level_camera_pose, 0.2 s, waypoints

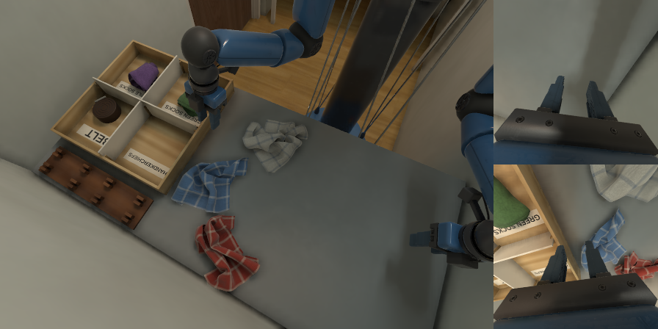R -132 587 374, -10 99 -13, 81 0 -58, 35. L 389 616 43, -10 99 4, 95 10 -30, 41. Base. Camera 731, -4 93 37, 100 4 0
R467647343490599487581500442035 L597654261490599504595510470041 B500500500

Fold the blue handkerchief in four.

R480647331490599486581500442034
